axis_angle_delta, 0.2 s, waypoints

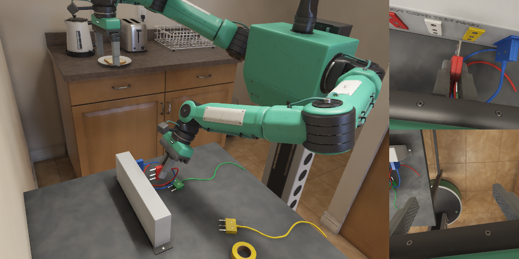R 637 -316 357, 0 0 -100, 0 -100 0, 110. L 625 -9 76, 49 -7 -87, -14 -99 0, 11. Camera 1017 574 638, -57 -65 -50, -78 62 8

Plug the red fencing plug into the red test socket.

right position: 0.3 0.0 -0.1; rotation: -0.89 0.44 -0.13 0.1
left position: 0.7 4.5 0.9; rotation: 0.20 0.98 0.02 0.3; gripper: 0.0
